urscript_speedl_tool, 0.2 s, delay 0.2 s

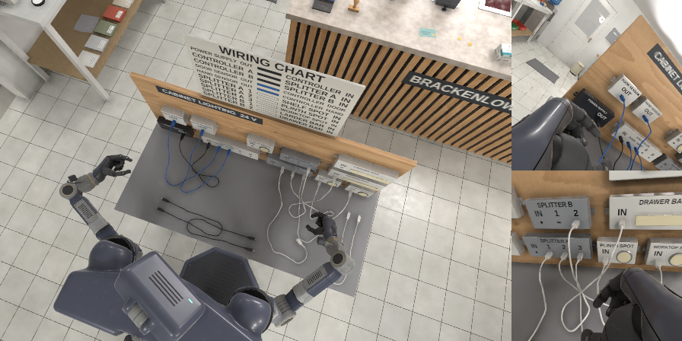R 232 1285 202, -57 77 29, 46 0 89, 19, tips 15 23 124, 15 70 125, 7 44 75, -10 40 66, -21 39 60. L -522 1222 422, 99 14 1, 1 0 -100, 19, tips 15 -23 124, 15 -71 125, 7 -43 74, -10 -40 66, -22 -39 59. Base. Camera 1402, 0 95 31, 100 0 0

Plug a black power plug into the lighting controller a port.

speedl(in_tool([0.012, -0.003, 0.003, 0.00, 0.00, 0.00]), a=5) # right
rq_move(205) # right
set_thumb([0.000, 0.000, 0.000]) # right
set_index([0.000, 0.000, 0.000]) # right
set_middle([0.000, 0.000, 0.000]) # right
set_ring([0.000, 0.000, 0.000]) # right
set_little([0.000, 0.000, 0.000]) # right
speedl(in_tool([-0.006, -0.002, -0.011, 0.00, 0.00, 0.00]), a=5) # left
rq_move(204) # left
set_thumb([0.000, 0.000, 0.000]) # left
set_index([0.000, 0.000, 0.000]) # left
set_middle([0.000, 0.000, 0.000]) # left
set_ring([0.000, 0.000, 0.000]) # left
set_little([0.000, 0.000, 0.000]) # left
set_base([-0.016, 0.152, 0.02])
